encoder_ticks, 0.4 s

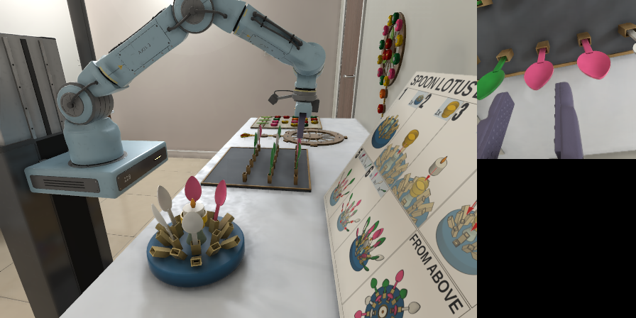R joints -5 53 13 69 -31 75 -2, 672 131 124, -8 0 -100, 0 100 0, 40. Torso joints 519. Camera 663 -674 315, -21 92 -33, 98 21 -4
1989,2645,2196,2836,1693,2902,2020,40,519

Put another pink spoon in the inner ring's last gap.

1989,2666,2195,2855,1703,2854,2041,40,518
